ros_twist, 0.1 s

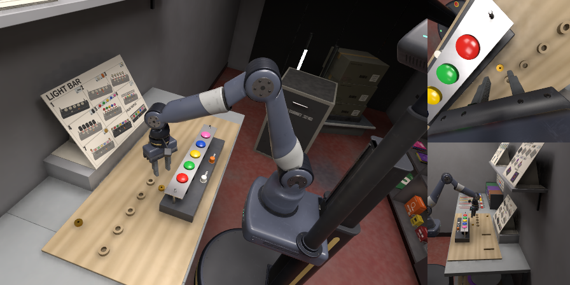R 514 104 125, -13 6 -99, 51 86 -1, 40. Base. Camera 266 674 795, 11 -77 -63, -95 -28 17

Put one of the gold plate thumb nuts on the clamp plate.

twist: {linear: {x: 0.001, y: -0.002, z: -0.156}, angular: {x: 0.01, y: -0.01, z: 0.03}}
gripper: {position: 0.040}
cmd_vel: {linear: {x: 0.000, y: 0.000}, angular: {z: 0.00}}
